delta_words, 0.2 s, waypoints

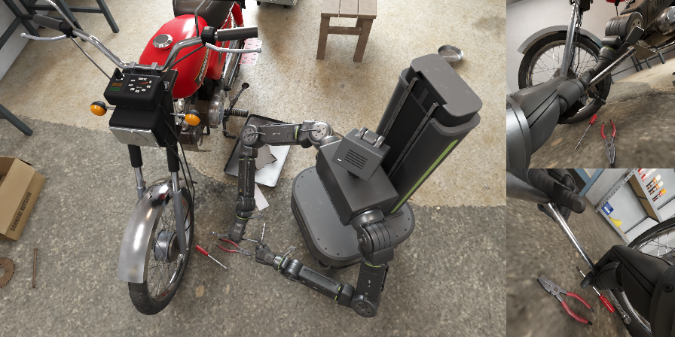R -173 1433 394, -13 98 -18, -35 -21 -91, 0, tips 9 47 98, 18 24 96, 5 37 47, -8 36 47, -18 35 43. L -94 1419 363, -55 66 51, 72 68 -10, 0, tips 53 -81 66, 19 -39 47, 5 -38 44, -10 -36 39, -24 -36 37. Base. Camera 1551, -7 88 47, 100 7 0

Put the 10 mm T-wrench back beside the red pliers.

R left 32 down 27 away 7 tipaway 2 ccw 1 tipright 4t508532474i505482482m501500505r500500500l500500500 L left 37 down 22 away 1 tipnear 9 cw 2t501500501i500498499m500498499r500498499l499499500 B500500500
